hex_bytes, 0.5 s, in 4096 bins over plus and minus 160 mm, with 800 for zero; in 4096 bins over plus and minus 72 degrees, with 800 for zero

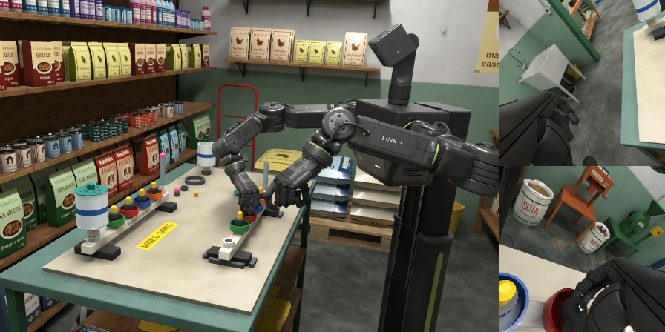R 21 495 1242, -1 100 1, 72 1 -70, 23, tips 12 17 104, 20 53 106, 6 52 106, -8 34 55, -18 33 50. L 95 335 843, 0 100 1, 91 -1 41, 28, tips 13 -11 90, 13 -67 92, 5 -37 62, -9 -34 55, -18 -33 50. Base. Camera 598, 1 28 96, 100 -5 0

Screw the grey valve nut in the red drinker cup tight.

7EE801802806805D3CEFA80D9157AD7ED7727C67FA7607BC8018007C680C8117D28068037FD800800800A4F800800800800800800800800800800800800800800800800800800
